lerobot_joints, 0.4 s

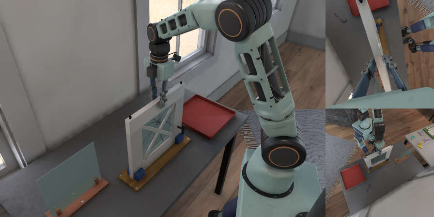R joints -3 23 -37 102 16 59 71, 454 -210 331, 1 -1 -100, -93 36 -1, 30. Torso joints 383. Base. Camera 191 581 934, 23 -76 -61, -95 -31 2
{"j1.pos": -3.1, "j2.pos": 23.4, "j3.pos": -37.0, "j4.pos": 101.8, "j5.pos": 16.2, "j6.pos": 59.4, "j7.pos": 71.1, "grip.pos": 22, "t1.pos": 382.8, "forward.pos": 0.0, "left.pos": 0.0, "turn_left.pos": 0.0}

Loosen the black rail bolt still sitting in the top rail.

{"j1.pos": -3.1, "j2.pos": 23.4, "j3.pos": -37.0, "j4.pos": 101.8, "j5.pos": 16.2, "j6.pos": 59.4, "j7.pos": 71.1, "grip.pos": 0, "t1.pos": 382.8, "forward.pos": 0.0, "left.pos": 0.0, "turn_left.pos": 0.0}
